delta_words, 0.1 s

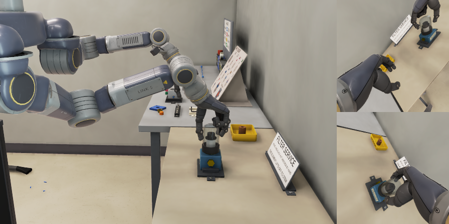R 127 372 1018, 0 100 0, 85 0 53, 56, tips 15 11 124, 23 83 126, 6 82 126, -10 40 66, -21 39 59. L 65 318 1298, 0 100 0, -91 0 41, 40, tips 15 -19 124, 24 -75 125, 6 -74 125, -10 -41 65, -22 -39 59. Base. Camera 491, 0 28 96, 100 1 0

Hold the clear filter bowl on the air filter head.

R right 1 ccw 26 open 1t499500500i500500500m500500500r500500500l500500500 L right 0 open 1t500500500i500500500m500500500r500500500l500500500
